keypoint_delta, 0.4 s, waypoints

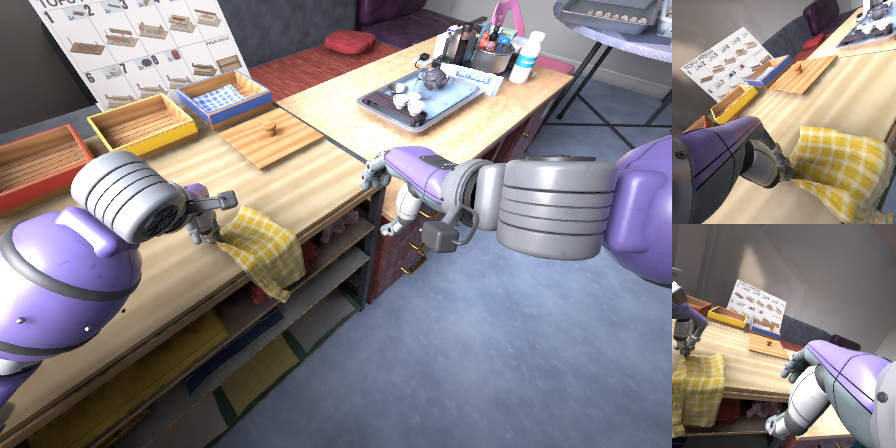R 61 303 290, -31 92 24, -28 -33 90, 60, tips 15 10 124, 21 84 126, 4 85 126, -12 85 121. L -211 396 308, 4 100 1, 33 0 -94, 0, tips 11 -44 123, 21 -42 123, 3 -49 126, -12 -47 122. Base. Head 0 50. Camera 435, 0 77 64, 100 0 0

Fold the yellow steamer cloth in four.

R500500500501501496499498504t500500500i500500500m500500500r500500500 L488481510500500500505500501t510461476i497519489m503515492r500500500 B500500500 E500500
